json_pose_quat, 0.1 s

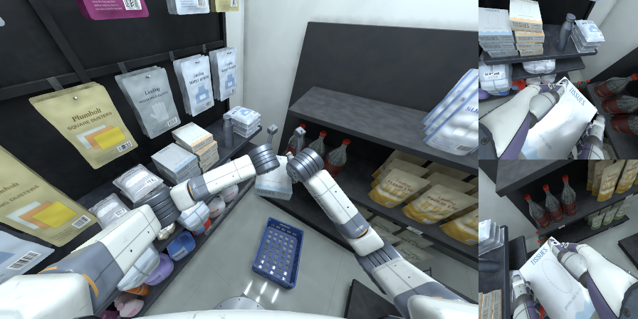R 569 -153 1017, 52 56 -65, 32 -83 -46, 30, tips 69 87 87, 32 128 112, 6 137 117, -20 129 111, -45 109 96. L 571 -141 1016, 28 -70 -65, -60 -66 45, 29, tips 68 -88 86, 31 -126 113, 5 -138 116, -20 -130 111, -46 -110 96. Base. Head 0 45. Camera 132 0 1494, 71 0 -71, 0 -100 0
{"right": {"position": [0.569, -0.153, 1.017], "rotation": [0.282, -0.904, -0.082, -0.312], "gripper": 0.030, "thumb": [0.069, 0.087, 0.087], "index": [0.032, 0.128, 0.112], "middle": [0.006, 0.137, 0.117], "ring": [-0.020, 0.129, 0.111], "little": [-0.045, 0.109, 0.096]}, "left": {"position": [0.571, -0.141, 1.016], "rotation": [0.331, 0.875, -0.249, 0.252], "gripper": 0.029, "thumb": [0.068, -0.088, 0.086], "index": [0.031, -0.126, 0.113], "middle": [0.005, -0.138, 0.116], "ring": [-0.020, -0.130, 0.111], "little": [-0.046, -0.110, 0.096]}, "base": [0.000, 0.000, 0.000], "head": [0.000, 0.785]}

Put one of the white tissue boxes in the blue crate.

{"right": {"position": [0.569, -0.145, 1.018], "rotation": [0.294, -0.899, -0.080, -0.315], "gripper": 0.028, "thumb": [0.069, 0.088, 0.086], "index": [0.033, 0.131, 0.110], "middle": [0.006, 0.133, 0.120], "ring": [-0.021, 0.128, 0.113], "little": [-0.043, 0.099, 0.103]}, "left": {"position": [0.568, -0.148, 1.018], "rotation": [0.344, 0.870, -0.246, 0.254], "gripper": 0.027, "thumb": [0.067, -0.088, 0.086], "index": [0.032, -0.129, 0.110], "middle": [0.005, -0.134, 0.119], "ring": [-0.020, -0.128, 0.112], "little": [-0.043, -0.098, 0.103]}, "base": [0.000, 0.000, -0.023], "head": [0.002, 0.786]}
